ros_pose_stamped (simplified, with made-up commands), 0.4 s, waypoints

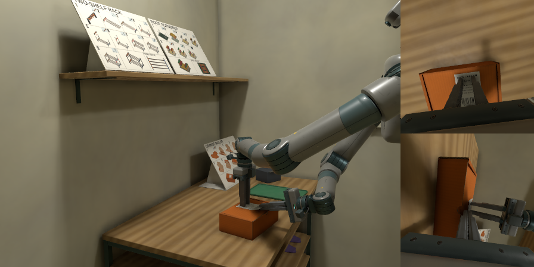R 561 69 911, 95 -18 -26, 25 -5 97, 0. L 649 53 912, 0 0 -100, -17 -99 0, 26. Base. Camera 188 1375 1412, 45 -88 -13, -89 -45 -2
right_pose: {position: {x: 0.5611, y: 0.0688, z: 0.9111}, orientation: {x: 0.609, y: 0.506, z: 0.389, w: 0.470}}
right_gripper: {position: 0.0003}
left_pose: {position: {x: 0.6495, y: 0.0528, z: 0.9120}, orientation: {x: -0.996, y: 0.086, z: 0.000, w: 0.000}}
left_gripper: {position: 0.0257}
base: {forward: 0.0000, left: 0.0000, turn_left: 0.000}

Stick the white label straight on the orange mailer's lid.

right_pose: {position: {x: 0.5589, y: 0.0694, z: 0.9130}, orientation: {x: 0.609, y: 0.507, z: 0.389, w: 0.469}}
right_gripper: {position: 0.0143}
left_pose: {position: {x: 0.6493, y: 0.0532, z: 0.9074}, orientation: {x: -0.996, y: 0.086, z: -0.001, w: 0.000}}
